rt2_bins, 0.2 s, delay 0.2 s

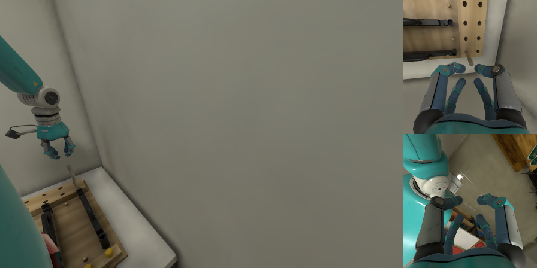R -81 -305 771, -1 -19 -98, -100 0 1, 40, tips 0 -27 123, 27 0 123, 0 27 123, -27 0 123. L 147 781 213, -2 16 -99, -71 69 13, 27, tips 0 21 123, 20 0 123, 0 -20 123, -20 0 123. Base. Head 43 23. Camera 143 63 498, 67 63 -39, 68 -73 0

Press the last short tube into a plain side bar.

0 128 128 128 128 128 128 173 128 128 128 128 128 128 128 128 128 128 128 128 128 128 122 128 128 128 200 128 128 128 128 128 128 128 128 128 128 128 128 128 128 128 128 128
